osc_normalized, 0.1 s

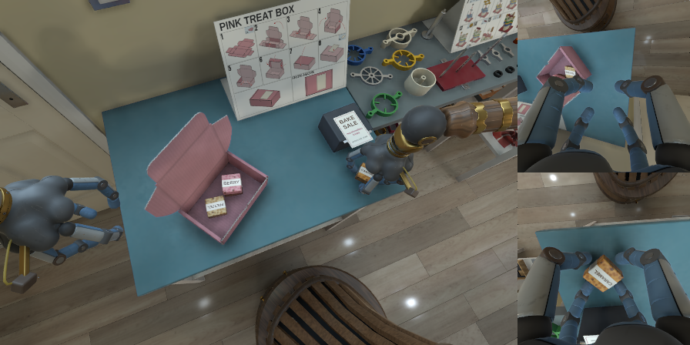R 351 -410 18, 0 0 -100, 95 30 0, 66, tips 0 -43 179, 42 0 178, 0 42 179, -41 0 179. L 690 200 217, -15 -27 -95, -33 92 -21, 63, tips 0 41 179, 41 0 179, 0 -42 179, -42 0 179. Base. Camera 388 53 763, 26 -28 -93, -71 -71 2

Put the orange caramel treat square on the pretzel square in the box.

[0.000, 0.000, 0.000, 0.000, 0.000, 0.000, 0.41, 0.000, 0.011, 0.000, -0.007, 0.000, 0.000, 0.000, -0.006, 0.000, 0.017, 0.000, -0.001, 0.000, 0.000, 0.000, 0.000, 0.000, 0.000, 0.35, 0.000, 0.000, 0.000, 0.000, 0.000, 0.000, 0.000, 0.000, 0.000, 0.000, 0.000, 0.000, 0.000, 0.000, 0.000]
